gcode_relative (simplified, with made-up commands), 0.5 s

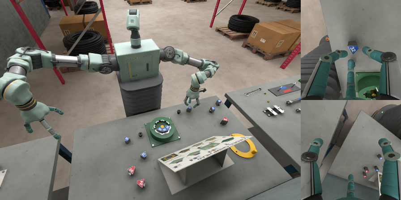R 385 -521 1153, 0 0 -100, 0 100 0, 142, tips 0 -82 147, 71 41 147, -71 41 147. L 299 323 937, 0 0 -100, 88 47 0, 35, tips 0 41 147, 16 -9 147, -15 -8 147. Base. Camera 860 -167 1702, -65 21 -73, 30 95 0

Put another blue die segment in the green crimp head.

T2 G91 G1 X-2.5 Y-1.3 Z-31.1 A0.0 B0.0 C0.0 S34.9
